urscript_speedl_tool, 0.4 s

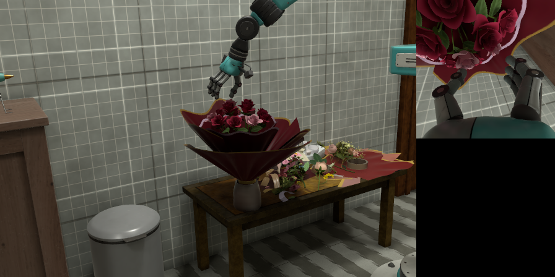R 39 196 1318, -38 91 17, -75 -19 -63, 65, tips 0 -40 122, 19 39 123, 0 39 123, -19 39 123. Camera 604, -1 25 97, 100 6 0

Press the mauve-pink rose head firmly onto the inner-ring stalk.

speedl(in_tool([-0.008, 0.019, -0.013, 0.04, 0.11, -0.02]), a=5)
rq_move(27)
set_thumb([0.000, -0.023, 0.001])
set_index([0.000, 0.025, 0.001])
set_middle([0.000, 0.026, 0.001])
set_ring([0.000, 0.025, 0.001])
